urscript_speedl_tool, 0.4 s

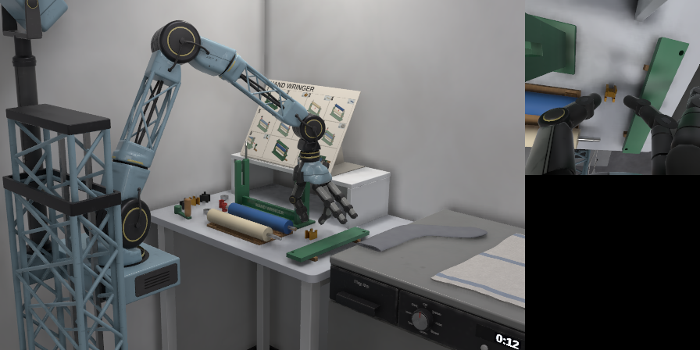R 157 685 2034, 7 100 -4, 79 -8 -60, 38, tips 0 -32 176, 30 125 157, 0 30 178, -30 125 157. Camera 754, 0 26 96, 100 0 0

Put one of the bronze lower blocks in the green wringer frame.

speedl(in_tool([0.004, 0.000, 0.005, -0.12, -0.03, 0.24]), a=5)
rq_move(191)
set_thumb([0.000, 0.000, 0.000])
set_index([0.000, 0.000, 0.000])
set_middle([0.000, 0.000, 0.000])
set_ring([0.000, 0.000, 0.000])
